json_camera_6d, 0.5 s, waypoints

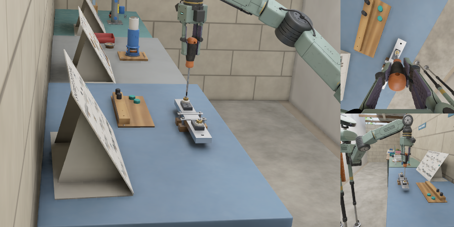R 64 -214 1870, -6 94 35, 83 -15 54, 30. Base. Camera 681, 7 -94 -35
{"arm": {"position": [0.064, -0.214, 1.870], "rotation": [-0.559, -0.322, 0.764, 0.827, -0.146, 0.543], "gripper": 0.030}, "base": [0.000, 0.000, 0.000]}

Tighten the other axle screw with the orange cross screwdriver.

{"arm": {"position": [0.064, -0.213, 1.868], "rotation": [-0.982, 0.002, -0.191, -0.179, -0.355, 0.917], "gripper": 0.000}, "base": [0.000, 0.000, 0.000]}
